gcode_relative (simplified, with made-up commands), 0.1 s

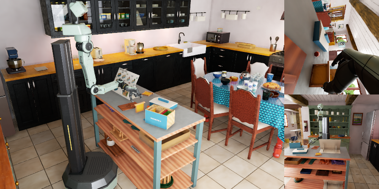R 510 138 108, 24 -72 -65, 96 10 25, 42, tips 20 16 149, 20 101 150, 8 52 89, -13 48 80. Base. Camera 554 -1878 1007, 1 92 -39, 100 -1 -1

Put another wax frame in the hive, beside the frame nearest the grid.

G91 G1 X2.8 Y-4.2 Z6.6 A4.1 B-0.7 C-4.4 S28.0
M100 (thumb) 0.0 2.7 0.0
M100 (index) 0.0 -3.7 0.0
